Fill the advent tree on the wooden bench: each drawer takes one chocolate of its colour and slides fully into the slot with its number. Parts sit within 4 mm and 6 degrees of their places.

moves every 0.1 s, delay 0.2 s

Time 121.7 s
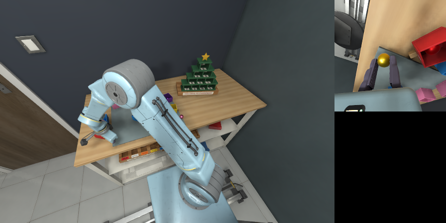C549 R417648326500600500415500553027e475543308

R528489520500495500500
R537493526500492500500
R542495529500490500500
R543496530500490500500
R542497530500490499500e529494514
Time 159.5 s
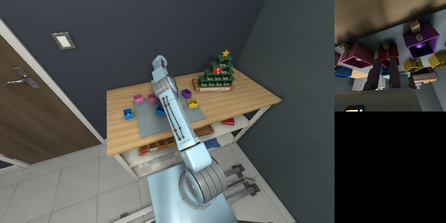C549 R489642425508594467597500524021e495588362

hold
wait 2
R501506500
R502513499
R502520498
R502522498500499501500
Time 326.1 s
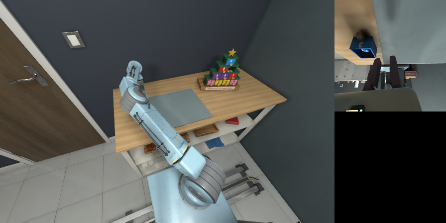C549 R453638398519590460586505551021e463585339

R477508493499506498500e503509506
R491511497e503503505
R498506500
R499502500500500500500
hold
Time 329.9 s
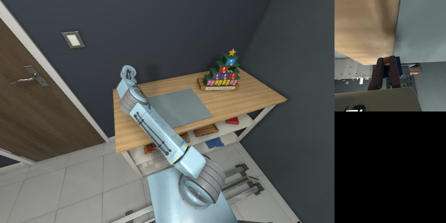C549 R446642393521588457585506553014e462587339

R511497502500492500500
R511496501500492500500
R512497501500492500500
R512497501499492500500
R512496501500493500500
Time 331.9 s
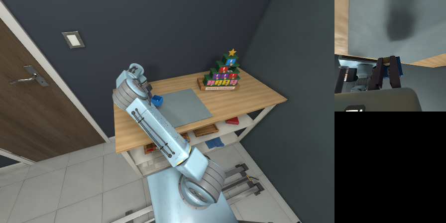C549 R471636395542588476542504591014e464570330

R508498501
hold
R500500500
hold
B500499500
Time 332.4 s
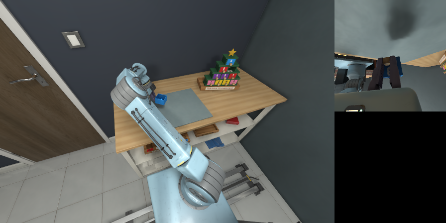C549 R478634396544588483534501594014e465567327

B500491500
B500477500
B500462500
B500453499
B500452499
B501460500
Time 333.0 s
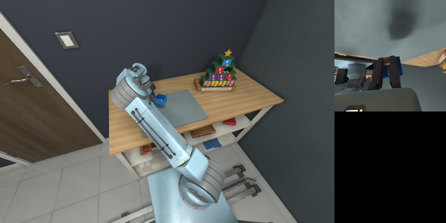C549 R478634396544588483534501594014e462567327

B501474500
B500489500
hold
hold
hold
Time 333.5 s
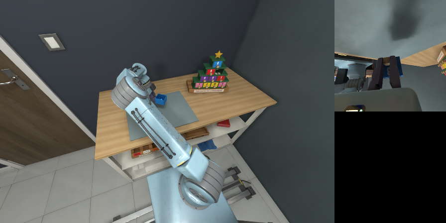C549 R477634396544588483534501594014e464567327

hold
hold
R507499501499500500500
R514497502498499501500
R520496503498497501500
R521496503498495501500
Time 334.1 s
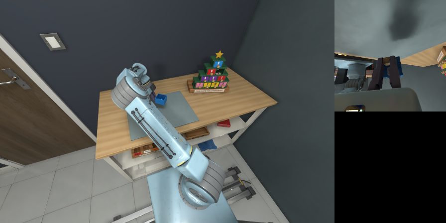C549 R478634396544588483534501594014e465567328

R520496503498494501500
R519496503498493501500
R517497502499493500500
R516497502500492500500
R515497503500492500500
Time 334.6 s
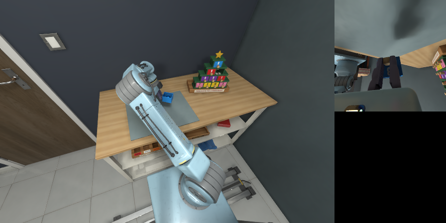C549 R489632398544588483525506597014e470562329

R515497503500492500500
R514497502500492500500
R514497501500492500500
R514497502500493500500
R513497503500493500500
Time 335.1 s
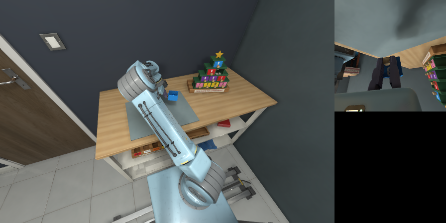C549 R498630399546588490511506599014e473558328

R513497502500493500500
R513497502500493500500
R514497502500492500500
R514498502500492500500
R514497502500493500500
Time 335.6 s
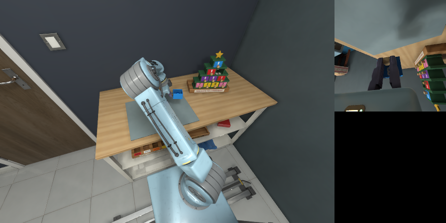C549 R505629400547588496497506600014e477554327

R514497502500493500500
R513497502500493500500
R513497502500493500500
R513497502500493500500
R514498502500492500500
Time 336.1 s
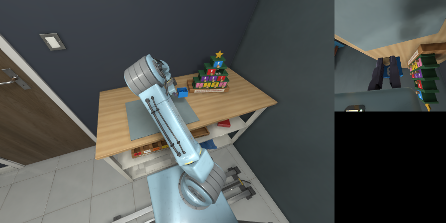C549 R513628401546588503483506598014e481550326

R514498502500492500500
R514497502500493500500
R514497502500493500500
R514497502500492500500
R514497502500492500500
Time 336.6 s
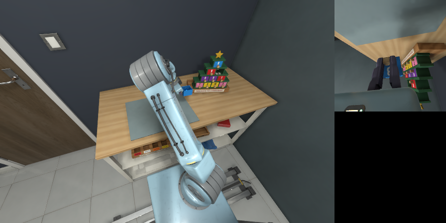C549 R519627402546589509470506595014e486546325

R514497502500492500500
R515497502500492500500
R515497502501492500500
R515497503501492500500
R515497502500492500500
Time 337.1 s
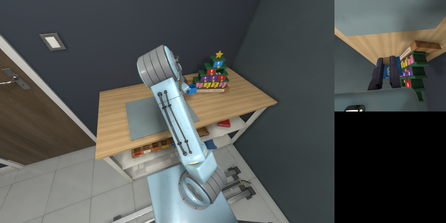C549 R528625404543589516455506589014e492542325

R515497502500492500500
R515497503500492500500
R516497502500492500500
R516497502500492500500
R516496502500492500500
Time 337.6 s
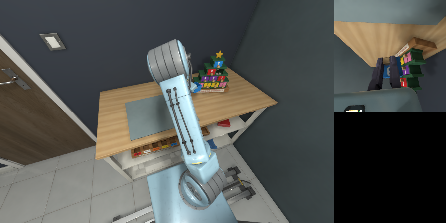C549 R536623405540589523442505582014e500538324

R516497503500491500500
R515497503500491500500
R516497502500491500500
R516497502500491499500
R516497503501491500500
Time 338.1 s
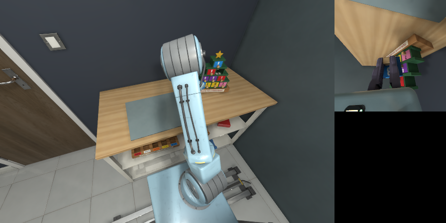C549 R545622406536589529430505571014e508535324

R516496503501491500500
R517497503500491500500
R517497503500491500500
R517496503500491500500
R517496502501491499500
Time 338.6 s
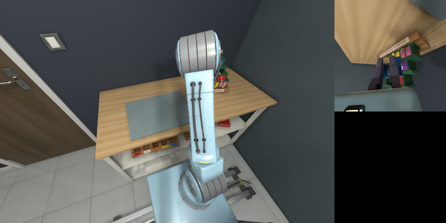C549 R554620408531588535419506558014e518533323

R516497503501491499500
R516497503500492500500
R517497503500491500500
R517497502501491500500
R516497502501492500500
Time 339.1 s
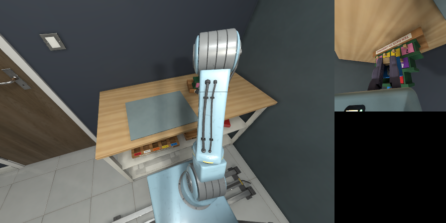C549 R563618409526588540410506544014e528531323

R515497503500492500500
R516497503500491500500
R517497503501491500500
R516497503501492500500
R515497503500492500500
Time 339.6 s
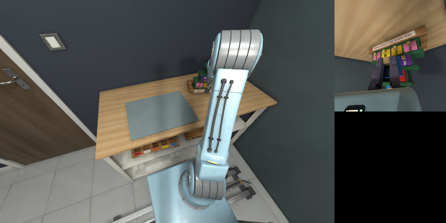C549 R571617411519588545404506529014e539531322

R515497503500491500500
R516497503501491501500
R517497503501492501500
R518496503501492501500
R518497504500492501500
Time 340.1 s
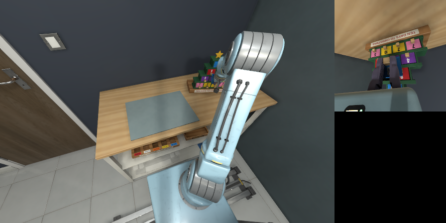C549 R580615413511587548401506513014e550532321

R521496505500492502500
R523496508500493503500
R518497513500496503500
R509499517499498502500
R502499513
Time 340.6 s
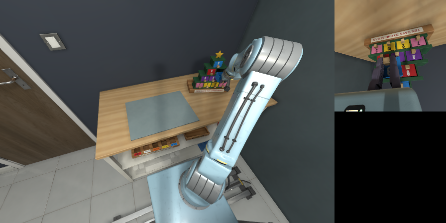C549 R589613415503587549400503499014e563536321

R500499507
R499499504
hold
hold
R501500500
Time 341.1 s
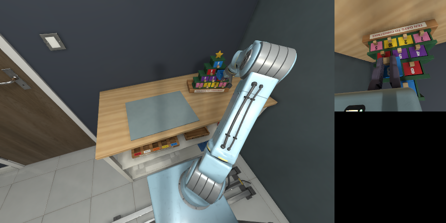C549 R593613421499588548400501496014e565540326

hold
hold
hold
R499500502
R499501504501499501500
R499501505
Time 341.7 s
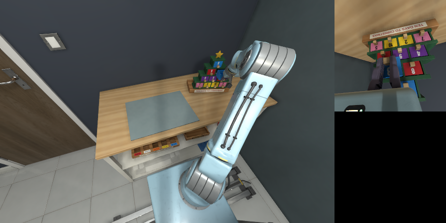C549 R593613421499588548400501496014e565540326

R500500505
R499499506
R500500506
R500500506
hold
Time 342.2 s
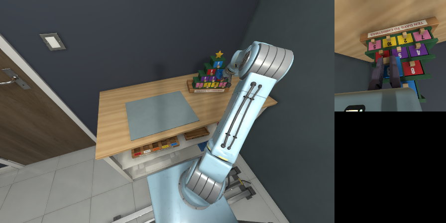C549 R593613424498587549400500496014e566541328

R500500501
hold
hold
R500500505
R499500512
R499500518
